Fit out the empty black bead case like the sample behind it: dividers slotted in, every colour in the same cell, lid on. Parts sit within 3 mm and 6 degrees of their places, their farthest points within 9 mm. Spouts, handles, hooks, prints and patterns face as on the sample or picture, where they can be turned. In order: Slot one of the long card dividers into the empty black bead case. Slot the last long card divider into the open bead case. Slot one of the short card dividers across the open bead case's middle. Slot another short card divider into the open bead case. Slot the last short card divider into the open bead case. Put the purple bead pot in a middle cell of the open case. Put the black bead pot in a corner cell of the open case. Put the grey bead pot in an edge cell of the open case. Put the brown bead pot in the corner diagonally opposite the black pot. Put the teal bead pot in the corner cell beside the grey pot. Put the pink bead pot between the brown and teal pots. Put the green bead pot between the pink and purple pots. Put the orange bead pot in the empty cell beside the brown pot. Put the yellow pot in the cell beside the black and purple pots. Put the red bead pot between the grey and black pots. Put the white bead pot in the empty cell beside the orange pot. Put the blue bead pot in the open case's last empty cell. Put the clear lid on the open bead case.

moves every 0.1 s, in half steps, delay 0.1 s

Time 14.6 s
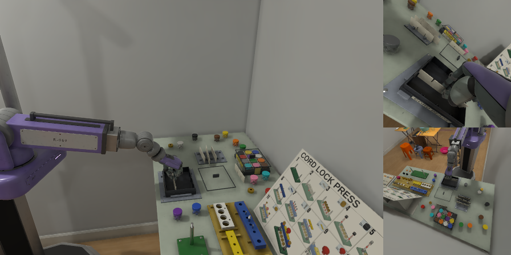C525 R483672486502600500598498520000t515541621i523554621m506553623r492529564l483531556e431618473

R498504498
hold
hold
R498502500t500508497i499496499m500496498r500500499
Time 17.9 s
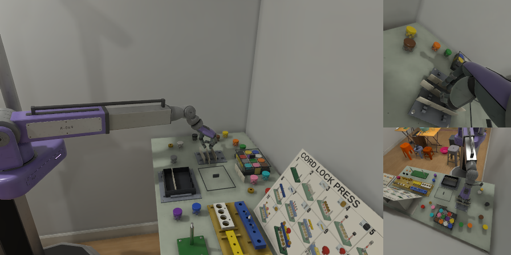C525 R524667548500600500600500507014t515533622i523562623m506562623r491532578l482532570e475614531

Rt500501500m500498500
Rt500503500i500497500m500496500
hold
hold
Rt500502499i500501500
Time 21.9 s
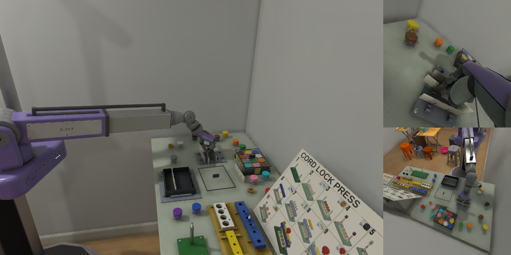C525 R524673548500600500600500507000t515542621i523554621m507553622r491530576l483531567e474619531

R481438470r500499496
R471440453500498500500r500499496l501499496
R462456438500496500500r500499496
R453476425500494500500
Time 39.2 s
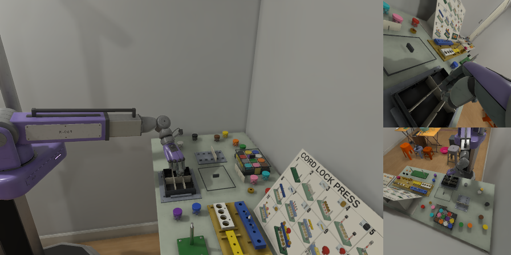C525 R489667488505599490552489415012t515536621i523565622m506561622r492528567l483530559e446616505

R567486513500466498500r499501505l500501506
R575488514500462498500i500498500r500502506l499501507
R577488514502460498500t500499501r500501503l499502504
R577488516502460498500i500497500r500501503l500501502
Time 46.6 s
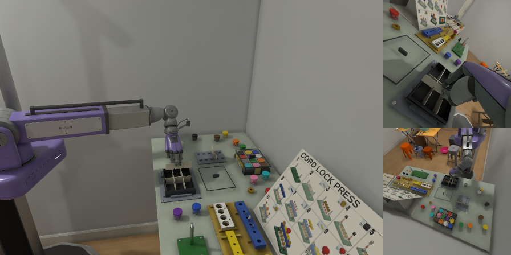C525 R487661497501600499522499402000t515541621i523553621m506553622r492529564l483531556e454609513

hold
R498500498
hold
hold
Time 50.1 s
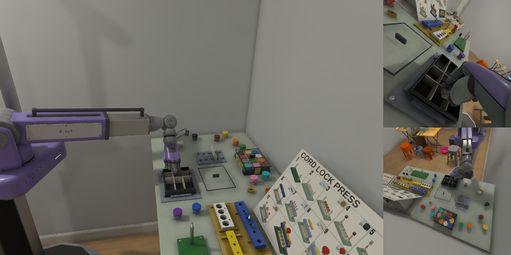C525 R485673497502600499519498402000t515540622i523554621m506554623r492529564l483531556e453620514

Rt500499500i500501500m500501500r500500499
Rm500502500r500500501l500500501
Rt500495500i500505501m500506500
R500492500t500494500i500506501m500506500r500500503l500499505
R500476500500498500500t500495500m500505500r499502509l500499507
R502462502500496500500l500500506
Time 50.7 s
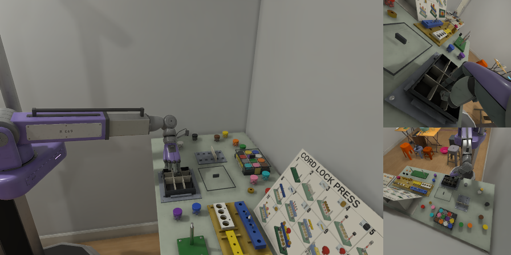C525 R485673497502600499519498402008t515536622i523559622m506560623r492529566l482531558e453619514

R509464509500490500500r500501505l501500506
R516472516500484500500i500501500r500501503l500502507
R527480527500474500500r500501503l500501503
R535484536500468500500r500501503l500501502
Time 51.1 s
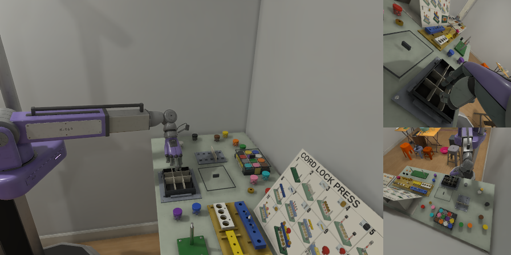C525 R487666499501600498525498403013t515533622i523561622m506562623r492530574l483531566e453614515

R538488540502464500500r500501502l500501502
R540490542502462500500
R542490542502460498500l500501503
R542490542500460498500
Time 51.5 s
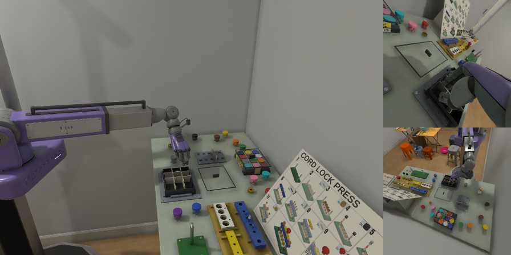C525 R495664507501600499549499413014t515533622i523562622m506562623r492532577l482532569e455612519

R540492542500460500500
R540494542502460500500
R542496542502460500500
R540496542502462498500
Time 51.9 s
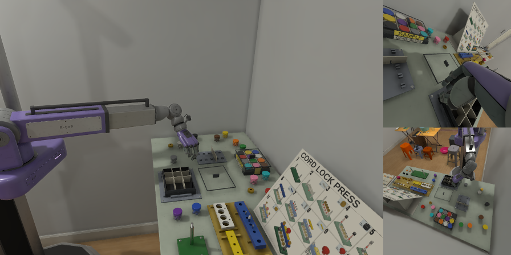C525 R504663517501600499571499430014t515533622i523562622m506562623r492532578l482532570e459611522

R540498542502462498500
R540498540500460500500
R542500540500460500500
R542502542502460500500
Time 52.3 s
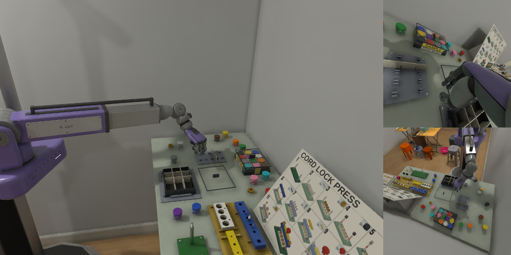C525 R513662526500600500588500453014t515533622i523562622m506562623r492532578l482532570e464610524

R542504542502460500500
R540506542502462500500
R540506542502462498500
R540508542500460498500
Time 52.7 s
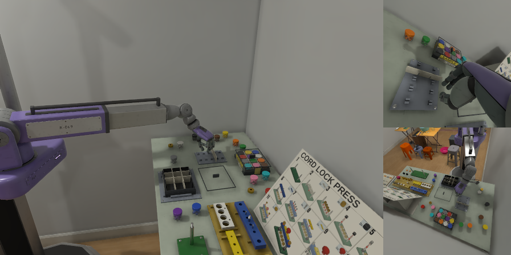C525 R522664535500600500598500479014t515533622i523562622m506562623r492532578l482532570e471611526

R538508540500462500500
R537508536502466500500
R529510529502474500500
R518512518502482500500
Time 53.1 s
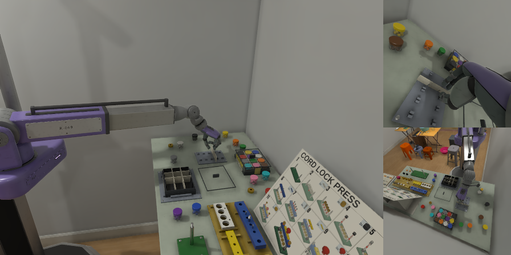C525 R530666544500600499600500506014t515533622i523562622m506562623r492532578l482532570e480613528

R507506509500490500500
R502500500500496498500
hold
hold
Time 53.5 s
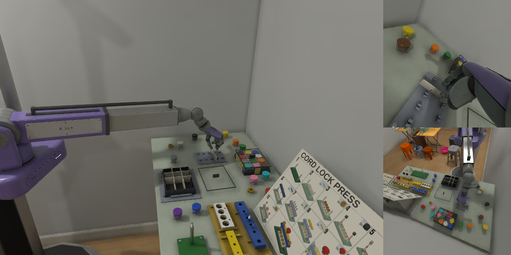C525 R533668547500600499599500515014t515533622i523562622m506562623r492532578l482532570e483615528

R496510498
R496524500
R498530500
R498526498
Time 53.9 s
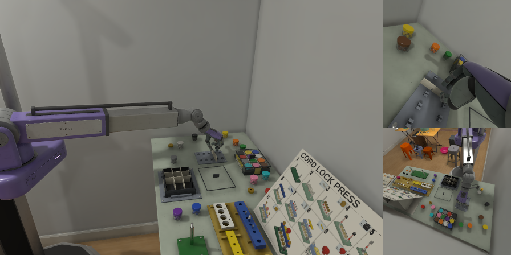C525 R533670546500600500599500515014t515533622i523562622m506562623r492532578l482532570e483617528

R498514498
R498504498
hold
hold
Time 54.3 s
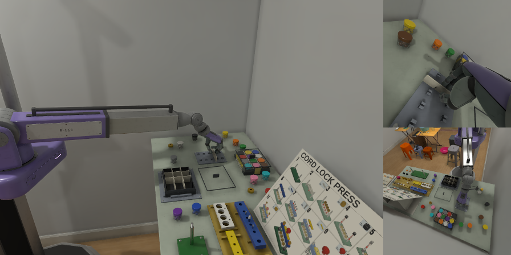C525 R533674546500600500599500515014t515533622i523562622m506562623r492532578l482532570e483621528

Rt500501500i500502501m500498500
Rt500505500i500499500m500495500
Ri500498500
Ri500496499m500495500
Rt500504500m500495500
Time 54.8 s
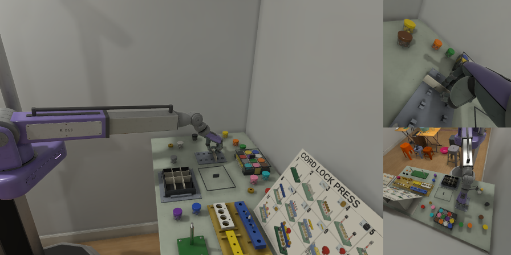C525 R533674546500600500599500515008t515537622i524562623m506558623r492532578l482532570e483621528

Rt500504500m500495500
Rm500496500
Rt500499500m500499500
Ri500501501
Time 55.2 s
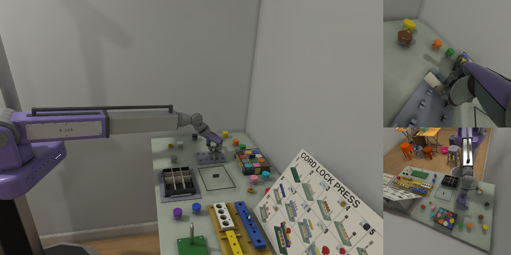C525 R533674546500600500599500515002t515540622i523559622m506554623r492532578l482532570e483621528

hold
hold
Ri500498500
Ri500496499
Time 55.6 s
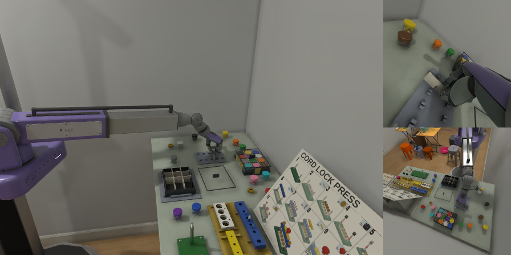C525 R533674546500600500599500515003t515538622i524560622m506553623r492532578l482532570e483621528

Ri500496499
Ri500496499
hold
Ri500498500
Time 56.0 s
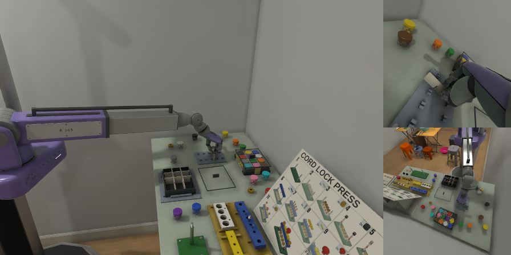C525 R533674546500600500599500515001t515538622i524556621m506553623r492532578l482532570e483621528

Ri500497499
Rt501505499i500499500m500497499r500499499
Rt501512496i499497499m499494497r500499496l501499498
Rt502518492i498494498m499491495l501499496
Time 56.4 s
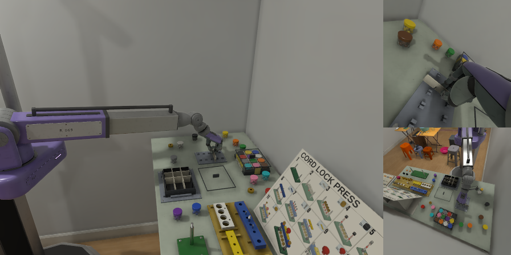C525 R533674546500600500599500515000t515539622i524554621m506553623r492532578l482532570e483621528

Rt502517492i498492497m499491495r500499496l502499496
R498494498m499490495r500499496l502499496
R498476498r500499496l502500496
R496456496502502500500r500499496l501499496
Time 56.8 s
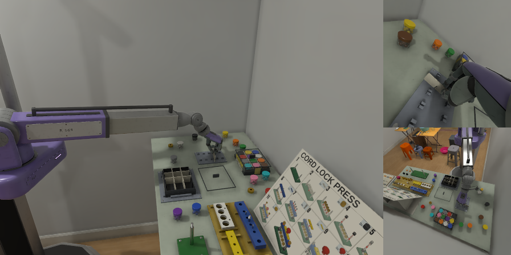C525 R533674546500600500599500515000t515541621i523554621m505552622r492530574l483531565e483621528

R491440489502508500500m500491496r500499496l501499496
R486438478500514500500r500499496l500499496
R477452466500520500500
R470470455500528500500t501516493r500499496
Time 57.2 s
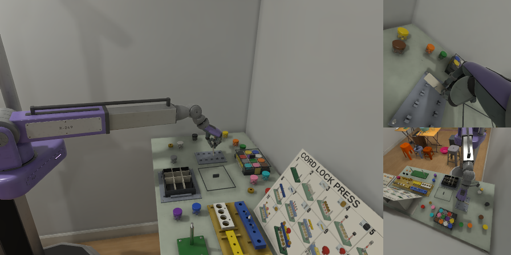C525 R531663543500600500600500508000t515541621i523554621m505551623r492529569l484530560e481612527

R463482444500534500500r500499496l500501499
R460486440500538500500
R458488435500540500500
R460490436498542500500r500500497l501501499
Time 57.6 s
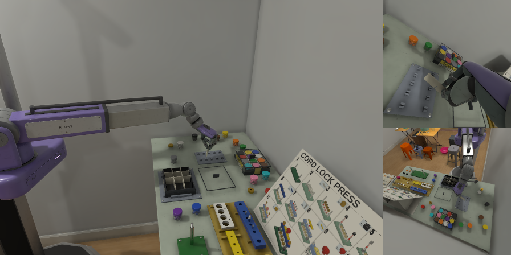C525 R524659532500600501599500483000t515540621i523554621m505551623r492528566l483531558e474608522

R460492436498540502500
R460492438500540502500
R458494435500542500500
R458496435498542500500
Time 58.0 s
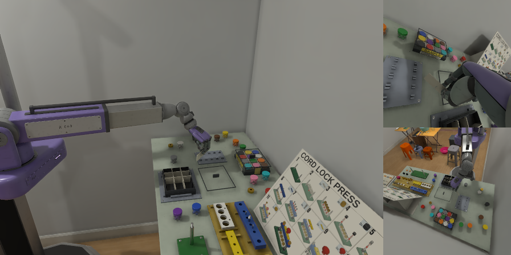C525 R517658520500600501591500459000t515540621i523554621m505551623r492528564l484531556e467606518

R458498435498542502500
R458500435500540502500
R458502435500540500500
R459502433500542500500
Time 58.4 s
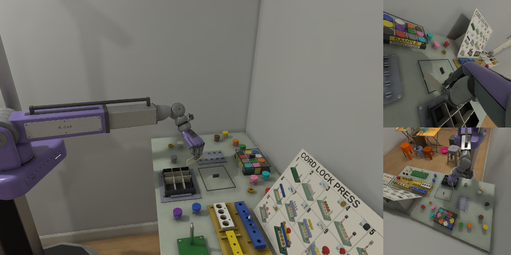C525 R507658505500600501573500431000t515540621i523554621m505551623r492528564l484531556e462606512

R460504436498540502500
R460506436498540502500
R458506435500542502500
R458506435500542500500
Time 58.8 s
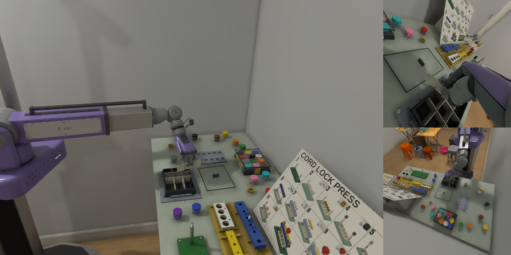C525 R499659492500600500550500413000t515540621i523554621m505551623r492528564l484531556e458607506

R460508438500540500500
R464510440498536502500
R471508453498528502500
R479506468500520502500
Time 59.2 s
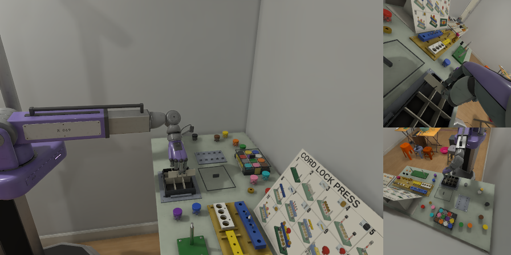C525 R491661480500600500524500403000t515540621i523554621m505551623r492528564l484531556e457609499

R488504483500512500500
hold
hold
hold
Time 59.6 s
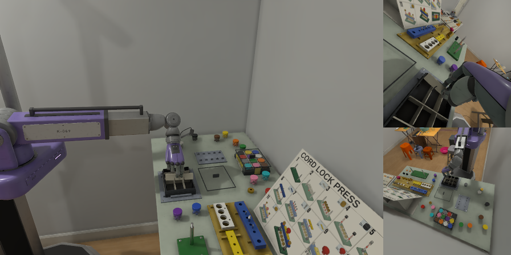C525 R489662477500600500517500401000t515540621i523554621m505551623r492528564l484531556e457610496

R498502498498494502500t500516493m500491495r499501498
R498504498496486504500
R498506498496484504500
R498508498496486502500
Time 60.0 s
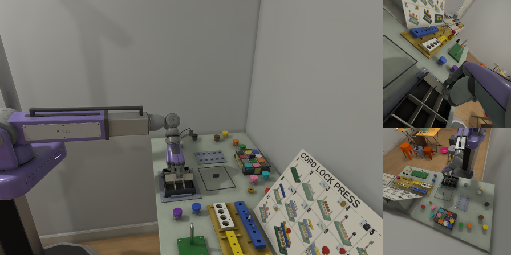C525 R489663477499600498522499402000t515540621i523554621m506551623r492529564l483531556e456611496

R498510498498492500500
R498510500
R498508498
R498508498
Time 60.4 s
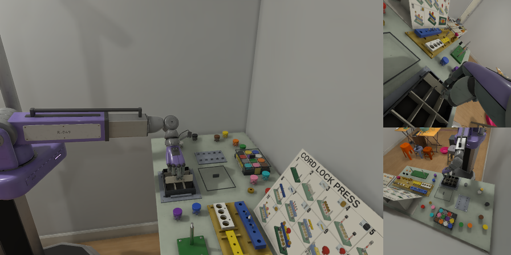C525 R489665477498600497528497404000t515540621i523553621m506551623r492529564l483531556e455613496

R500508498
R500506500
R498506498
R498506498
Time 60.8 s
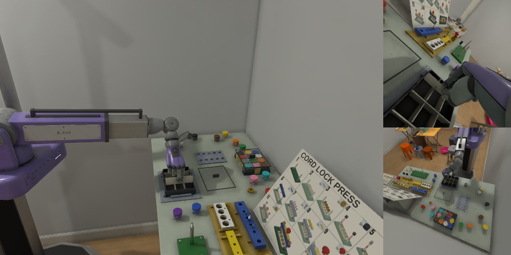C525 R489667477499600496528497404000t515540621i523553621m506551623r492529564l483531556e455614497

R498504498
hold
hold
R500500498
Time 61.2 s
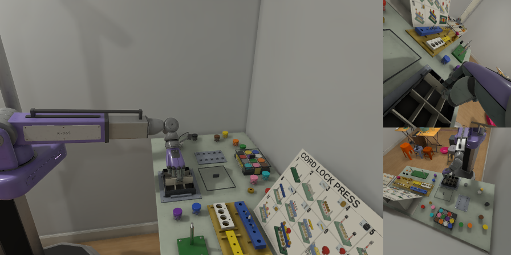C525 R489668477499600497528497404000t515540621i523553621m506551623r492529564l483531556e455615496

R500502498
R498508498498502500500
R498512500
R498514500
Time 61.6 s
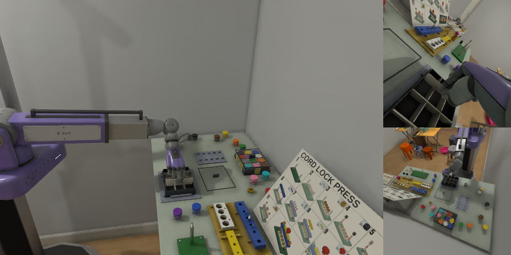C525 R489669477499600496527496404000t515540621i523553621m506551623r492529564l483531556e455616497

R498516498
R498516498
R500516498
R500516498
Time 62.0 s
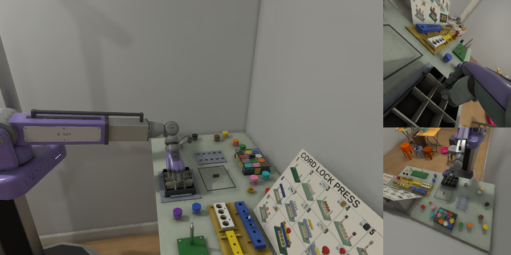C525 R489672477499600496527496404000t515540621i523553621m506552623r492529564l483531556e455619497

R498512498
R498506498
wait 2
R498502500t500508497i499497499m499496498r500500499l500500501
R498498500t501500500i500501500m500500501r500500499l500500499
Rt500499500m500501500r499500500l501500500
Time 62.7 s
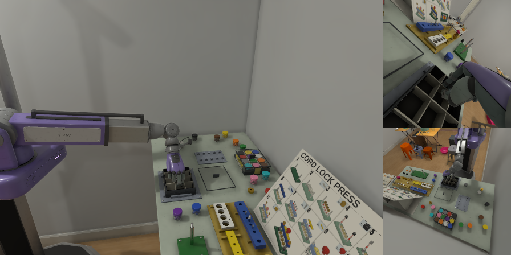C525 R490674477499600496527496404000t515540621i523554621m506552623r492529564l483531556e455621497

Rt500499500r499500500l501500500
R498498498t500499500i500501500m500500499r500500501
Rm500501499r501500500
R498496498t500495499i500505501m500505499l500500501
R498492498t500491500i500509502m500511500r500500504l500500506
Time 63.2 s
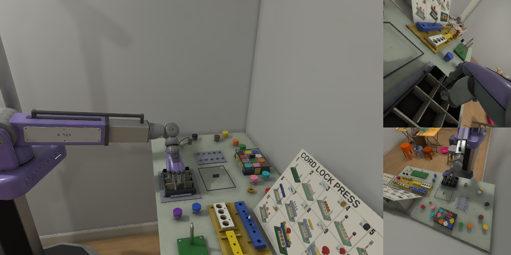C525 R489674477498600496527496404002t515538622i523556621m506554623r492529565l483531556e455621497

R498478496t500489500i500512501m500514500r499502510l499500510
R499464492502498500500t500488501i500513501m500514501l499500511
R498460478t500488500i500513500m500512500r499501505l500500505
R498466460500496500500t500488500i500513500m500511500r500501503l500501502
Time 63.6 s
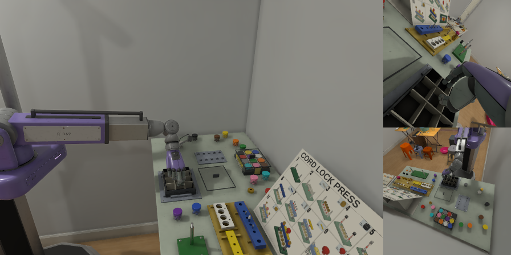C525 R489669476498600496528497404029t515526622i523570623m506569623r492530574l482531566e455617496

R499476432500492500500t500489500i500511500m500511500r500501503l500501502
R499484409502490498500t500493500i500506500m500507500
R499492395504488498500l500501504
R497498391504488498500
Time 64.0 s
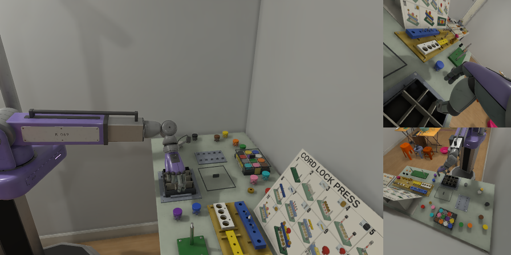C525 R490665461499600498533498406052t515514622i524582623m506581623r492531577l482532568e453613485

R497504395502488498500r500500501
R498508403502490498500
R500510424500492498500l500500501
R499512448500494498500
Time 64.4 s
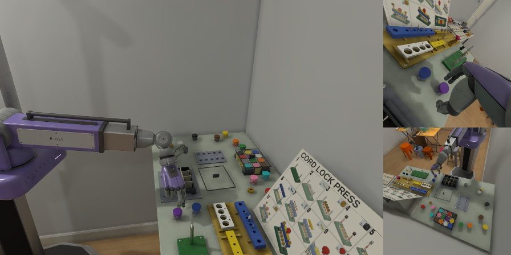C525 R489666440499600500541500409053t515514622i524582623m506581623r492531578l482533570e450613465

R499506474
hold
hold
R498500500
hold
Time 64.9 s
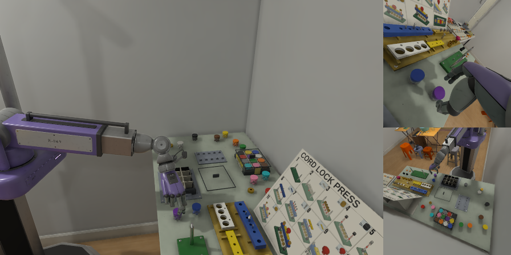C525 R490667436500600500543500410053t515514622i524582623m506581623r492531579l482532570e449614459

hold
hold
R498500500
hold
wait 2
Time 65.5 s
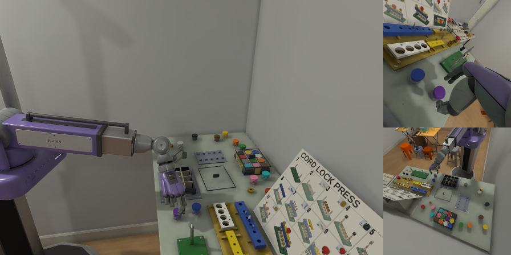C525 R489668436500600500543500410053t515514622i524582623m506581623r492531579l482532570e449614459

R500510500t500503500i500495500m500496500
R500522500t500504500i500493500m500495500
R498528498t500504500m500495500
R498524498i500495500m500495500
R498514498i500496500m500495500
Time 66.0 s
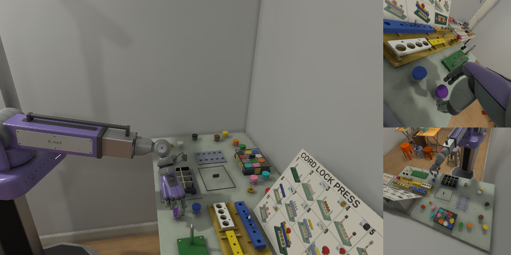C525 R490671436500600500543500410046t515516622i524577623m506578623r492531579l482532570e449618459

Rt500501500m500495500
Rt500502500i500497500m500495500
Rt500504500i500497500m500495500
Rt500505500i500497500m500495500
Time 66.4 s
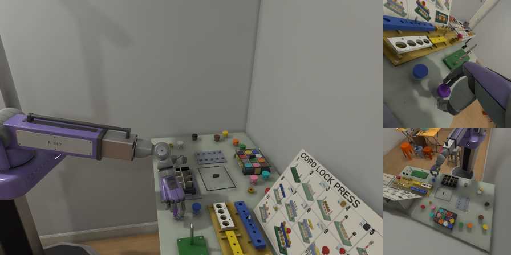C525 R489673436500600500543500410038t515518622i523572623m506571623r492531579l482532570e449619459

Rt500505500i500497500m500495500
Rt500501500i500497500m500497500
R498496500m500500499
R500478504i500497500m500500499
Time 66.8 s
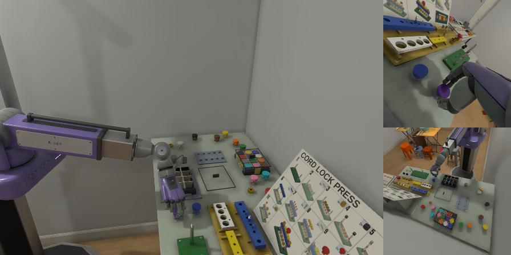C525 R489673436500600500543500410032t515521622i524568623m506567623r492531579l482532570e449619459

R499456512500498500500i500496501
R497438528500492500500t500506499i500499500m500497500r500500499
R495430546500486500500t501514497i499496499m500493498r500499496l501499498
R495444566500482500500t502521494i499493498m499490497l501499496
